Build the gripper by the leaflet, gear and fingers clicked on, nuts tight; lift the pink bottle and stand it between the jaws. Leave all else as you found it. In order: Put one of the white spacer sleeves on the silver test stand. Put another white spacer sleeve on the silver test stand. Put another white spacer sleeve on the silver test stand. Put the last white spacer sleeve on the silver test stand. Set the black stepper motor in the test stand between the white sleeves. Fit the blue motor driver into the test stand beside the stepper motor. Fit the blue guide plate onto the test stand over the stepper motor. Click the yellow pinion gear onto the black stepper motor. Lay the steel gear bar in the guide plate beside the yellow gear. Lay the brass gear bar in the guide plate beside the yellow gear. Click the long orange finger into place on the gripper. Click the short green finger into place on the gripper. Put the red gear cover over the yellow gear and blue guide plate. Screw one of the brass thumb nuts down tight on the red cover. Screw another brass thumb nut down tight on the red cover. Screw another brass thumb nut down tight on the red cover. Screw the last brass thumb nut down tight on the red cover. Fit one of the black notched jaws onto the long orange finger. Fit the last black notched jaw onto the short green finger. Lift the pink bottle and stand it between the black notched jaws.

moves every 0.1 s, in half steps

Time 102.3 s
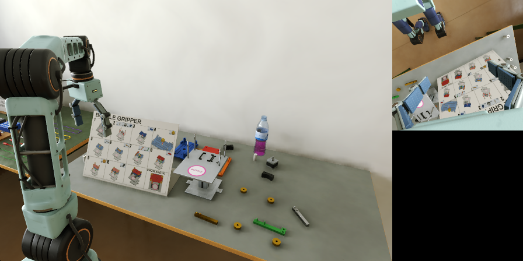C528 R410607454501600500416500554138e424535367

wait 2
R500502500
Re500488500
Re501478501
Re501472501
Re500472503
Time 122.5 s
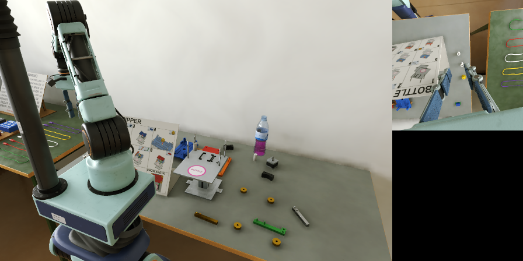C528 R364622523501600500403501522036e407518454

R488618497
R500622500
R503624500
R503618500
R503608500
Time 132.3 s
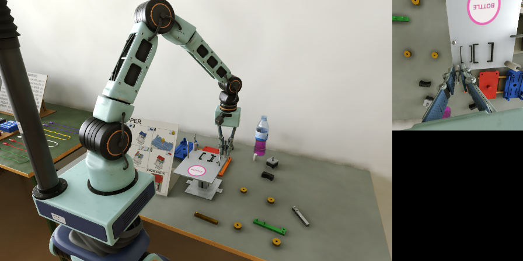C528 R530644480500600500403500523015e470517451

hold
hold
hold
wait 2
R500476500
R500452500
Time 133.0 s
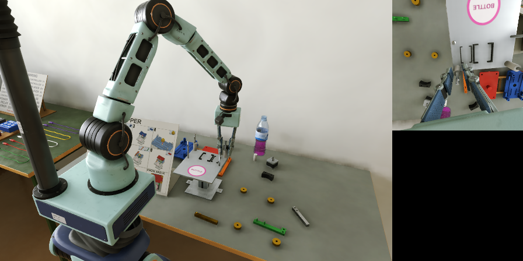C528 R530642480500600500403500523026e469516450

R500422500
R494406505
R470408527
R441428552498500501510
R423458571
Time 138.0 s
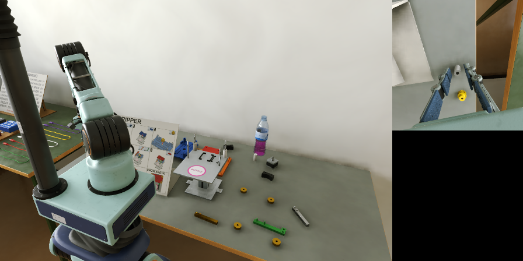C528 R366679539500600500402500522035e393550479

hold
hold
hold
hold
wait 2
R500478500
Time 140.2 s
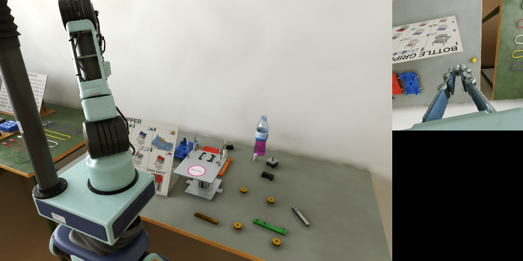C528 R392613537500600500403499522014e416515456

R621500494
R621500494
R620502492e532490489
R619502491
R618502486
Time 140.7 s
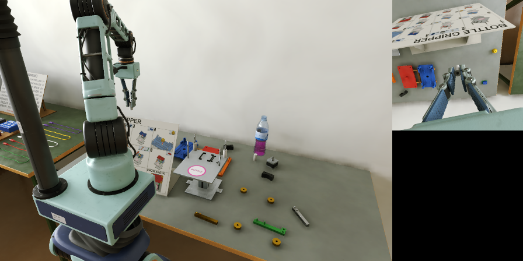C528 R428613535500600500403500522014e426512453

R621502479
R618502472
R612502461
R608502452
R608500444
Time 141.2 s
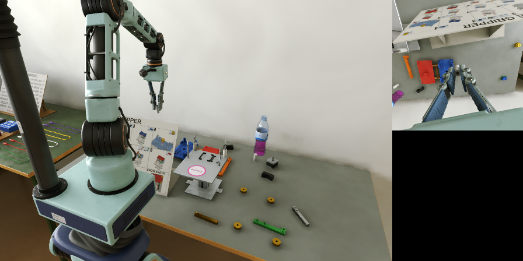C528 R459614526500600500403500522014e436509449

R602500436
R596502428
R590502420
R585502416500502500500
R583502413
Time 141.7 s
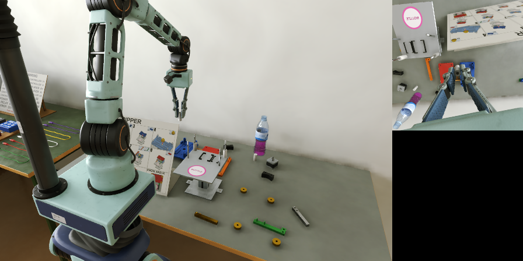C528 R485614506500600500403500523014e443505439

R580502413
R582502412499500498500
R582502412
R582504412
R581506414
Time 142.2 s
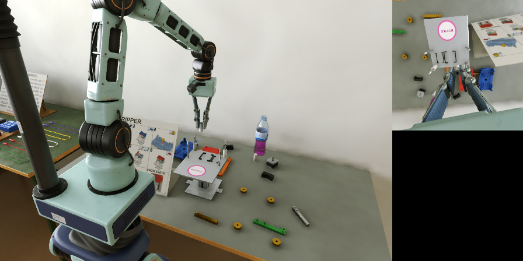C528 R508615481499600500403499523014e448504432

R578510417
R569514425
R549524448e517508517
R526532474
R510522493
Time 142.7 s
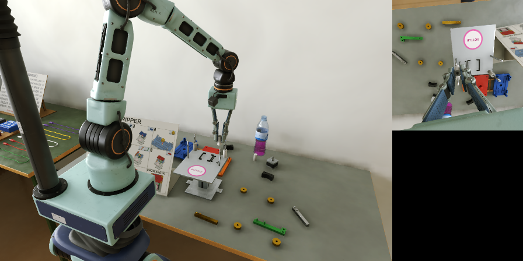C528 R523620465499600500403499523014e454505434

R503508498
hold
hold
hold
hold
R500502500
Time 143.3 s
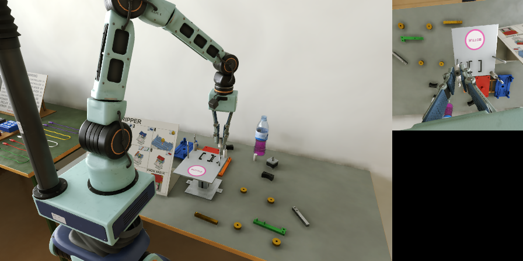C528 R523621465500600499403500523014e454506435

R500506500
R500508500
R500510500
R500510500500500497500
R500510500
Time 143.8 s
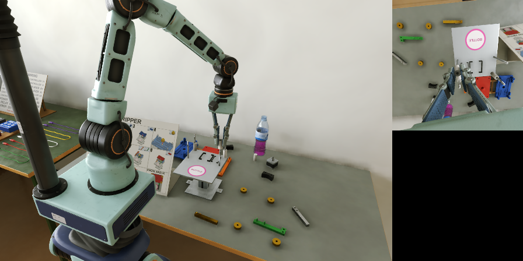C528 R523624465501600500403501523014e455506436

R498508501
R500510500
R500506500
hold
hold
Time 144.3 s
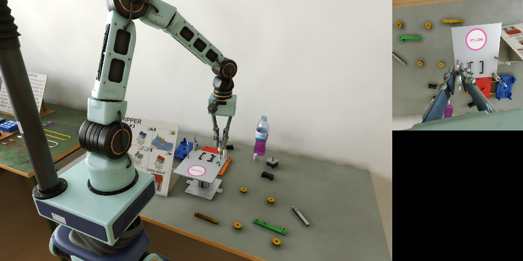C528 R523625465501600500403501523014e455506436

R500516500
R500532500
R500548500
R500554500
R500556500
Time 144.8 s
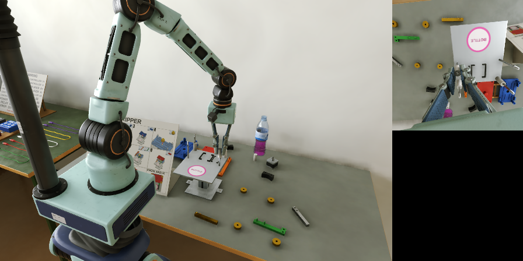C528 R523633465501600499403501523014e459509441

R500554500
R500540500
R500526500
R500512500
hold
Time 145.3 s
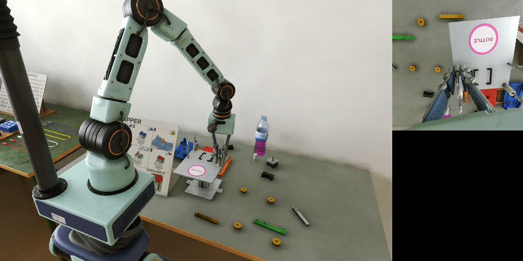C528 R523643465501600500403501523014e463512445

hold
R500504500
R500504500500500500511
hold
hold
hold
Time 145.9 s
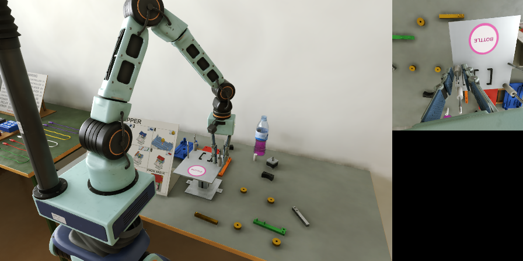C528 R523644465501600500403501523025e463512445

R499498498
hold
hold
hold
R500480500
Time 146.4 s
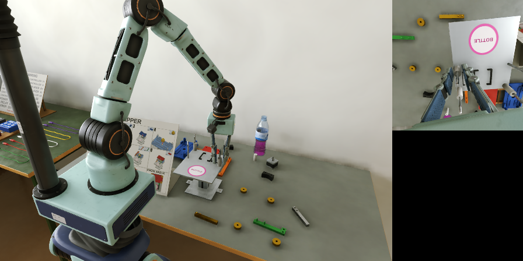C528 R523644464501600500403501523025e463512445

R500458500
R501430502
R504414505
R523414528503504500500
R544432554506508501511
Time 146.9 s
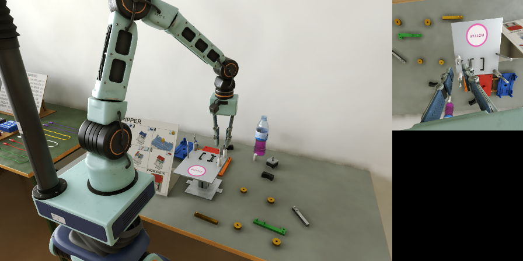C528 R526624468502600502403501525025e457507437

R563470578506510501500
R573504588506510498500
R577524593508512497500e553550573
R577532593510512497500e554556567
R574534589512512496500e554558557
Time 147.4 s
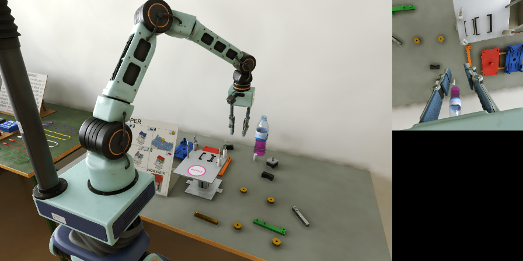C528 R545626492503600508406500534036e469518453

R574538589514514495500
R573542591513514493500
R570548587511514495500
R568558584511514495500
R566570578513514493500
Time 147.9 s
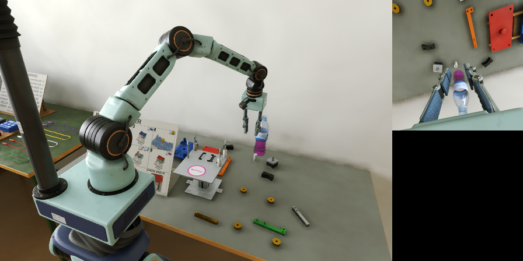C528 R564639515508599515411500546036e484537466

R558582567511512492500
R547594555510512493500
R531600539508510494500
R521600522506508495500
R510578510506506495500
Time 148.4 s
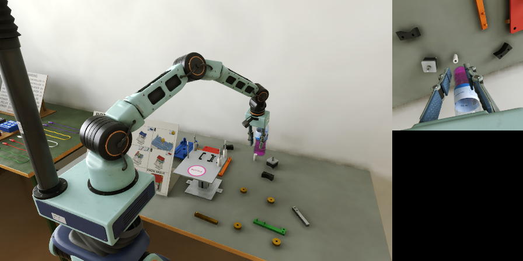C528 R573664526513597520416500554036e494558473

R504554505
R500528500
hold
hold
hold
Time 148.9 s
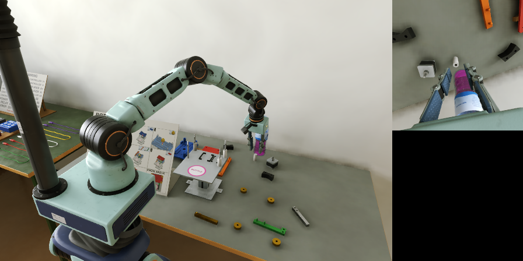C528 R573669526514597522416500554036e495561473

R502512499
R502526496
R502536496
R502538499e506524505
R502532499e503524508
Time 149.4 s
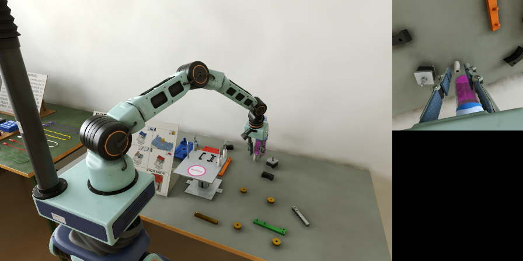C528 R574676525514597522416500554036e496565474

R500522500
R500510500
hold
hold
R500500500500500500471
hold
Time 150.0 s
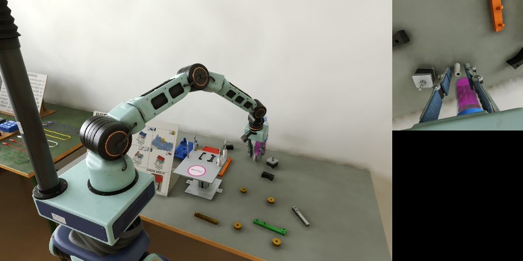C528 R574678526514597522416500554036e496567474

hold
hold
hold
hold
hold
hold
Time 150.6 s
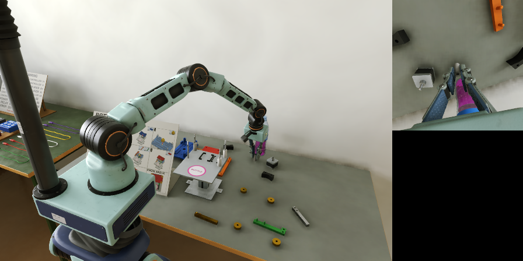C528 R574678526514597522416500554014e496567474

R494482499
R486462498500496500500
R464442494500488500500
R439432490498478501500
R422420487498470501500
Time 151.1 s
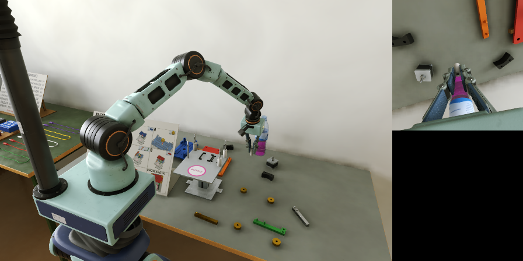C528 R568670525513596523413500549014e491554472

R415414485498464501500
R414414483498458501500
R413416486500456503500
R413416482500454503500
R411416476498452501500e453430455
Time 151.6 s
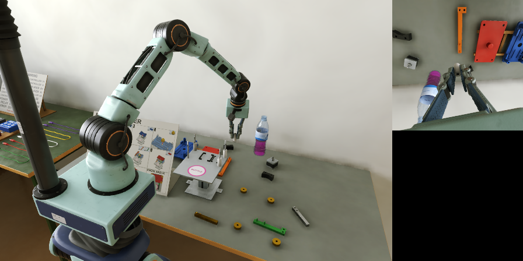C528 R546647521505596527401501516014e479529461

R411420468498450501500
R411426463498450501500
R412432450497450502500
R412440440498450504500
R414450429500452503500
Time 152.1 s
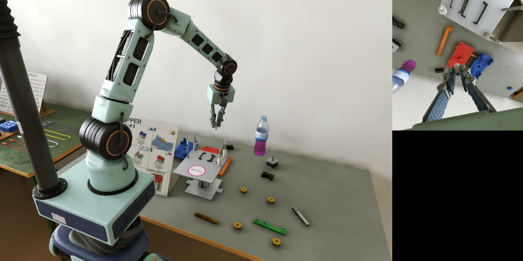C528 R520625508492597525406501466014e466512445

R418460421498454501500
R420468412498458501500
R424476409498460501500
R428484411498464501500
R437494420497472502500
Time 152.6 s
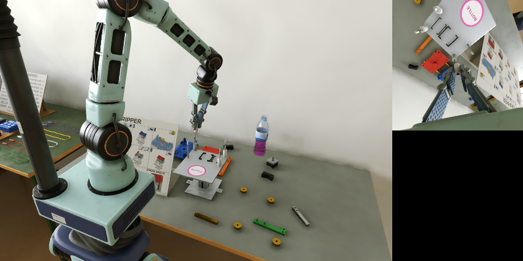C528 R499617485484597521425502434014e451503425

R457514444497482502500
R480526472498490501500
R494520492
R498508497
hold
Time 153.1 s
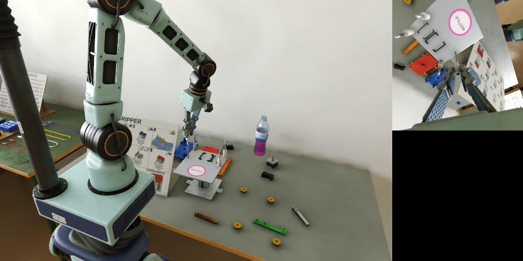C528 R492621478481597518431500427014e449502422

hold
hold
R501504502
R501508502
R501510502
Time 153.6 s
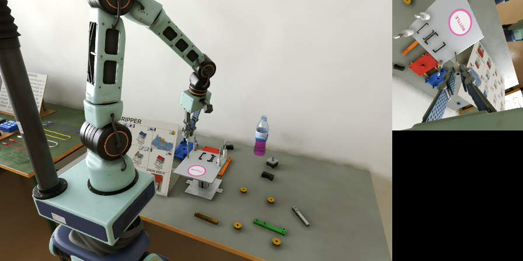C528 R492622478482597518431500427014e449502422

R500510500
R500510500
R500510500
R500508500
R500508500
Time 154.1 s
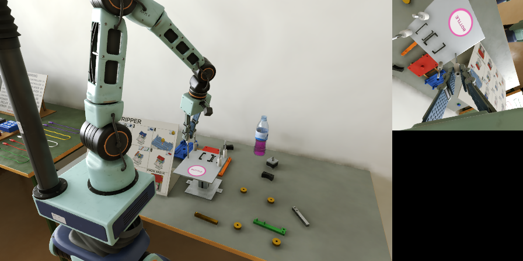C528 R492624478482597518431500427014e450502423

R500506500
hold
hold
hold
R500514500
R500532500
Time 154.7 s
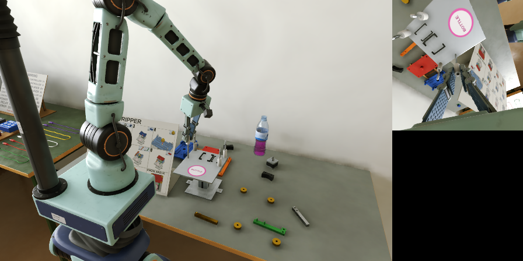C528 R492627478482597518431500427014e451503424

R501548502
R500554500
R500556500
R500552500
R500540500
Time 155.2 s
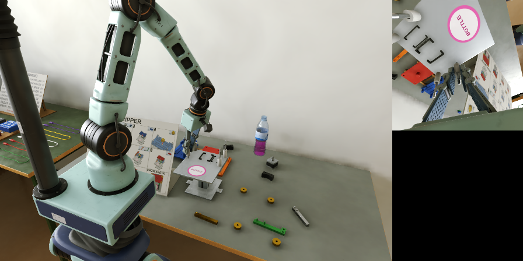C528 R492642478481597518432500427014e459506432

R500526500
R500512497
hold
hold
hold
R500502500500500500511
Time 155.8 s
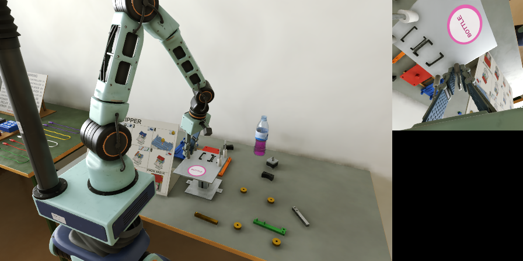C528 R493644478481597518431501427014e461507434

R500500500
hold
hold
hold
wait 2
R500482500
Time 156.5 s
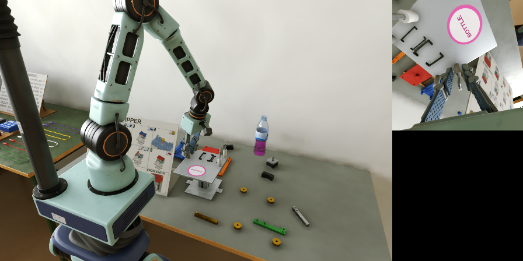C528 R493644478481597518431501427025e461507433

R500460500
R500432500
R505412504500502500500
R523410518500512500500
R544422537498524501536
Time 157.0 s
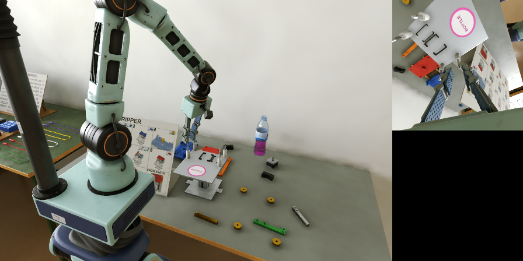C528 R495625479483597520429502430025e451503424

R568452557500534503500
R586484568500540503500
R593508574498544501500
R591520572500546500500e549530568
R592528567502548499500
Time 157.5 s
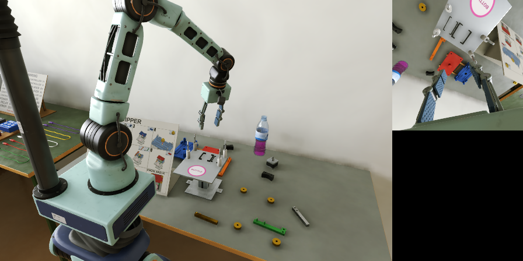C528 R516620497489597523408499461061e462508437

R596534561502552499500
R599542552502554499500
R600546543502554499500
R603554537502556499500
R601560528500556497500
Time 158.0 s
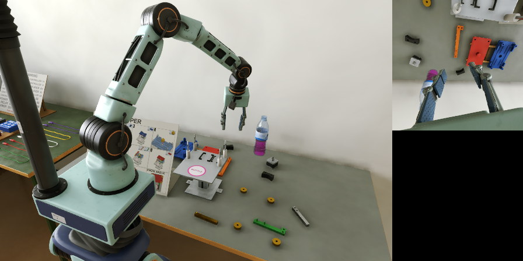C528 R540630509500597526400499503061e475521454

R601564521500554497500
R601566513500552497500
R601570506500552497500
R598572503502550499500
R596572503502546499500
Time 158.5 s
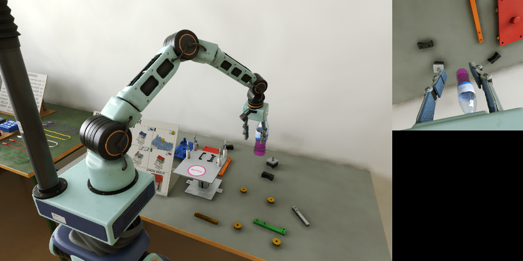C528 R569649513513597521416499554061e489542466

R596572503500542497500
R592568501500536497500
R582562500500528497500
R553554499500518497500
R524546500503508498500
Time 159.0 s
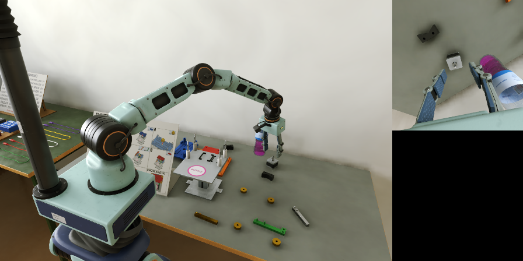C528 R590666514519597516435500576061e502568469

R507526500
R503510500
hold
hold
R500512497
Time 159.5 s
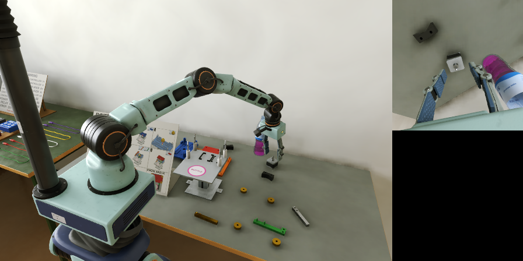C528 R591669514520597517435500576061e503570469

R502526496500498500500
R502538496e504528505
R502540499500498500500e502530506
R500534500e504524502
R500524500e503514500
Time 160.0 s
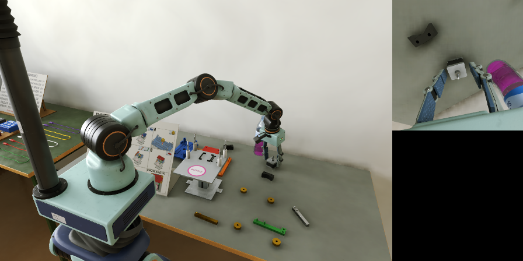C528 R591678514519597517434500575061e504576469

Re498506501
hold
R500500500
R500500500500500500469
hold
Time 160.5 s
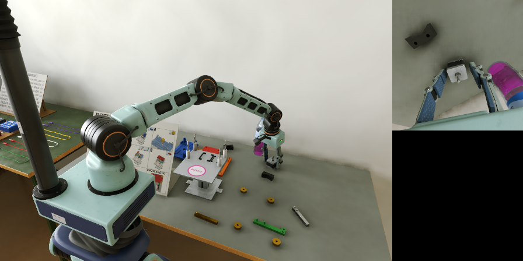C528 R591679514519597517434500575061e504577469

hold
R500500500
hold
hold
hold
hold
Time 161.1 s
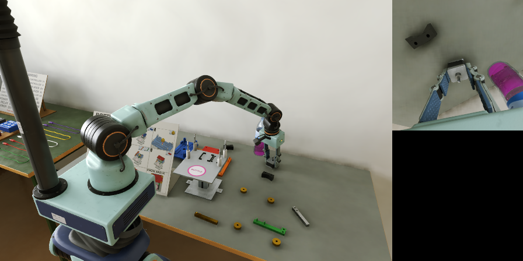C528 R591679513519597517434500575041e504577469

R498482497
R491460491500498500500
R476434478500496500500
R458422459500492500500
R445412448500490500500
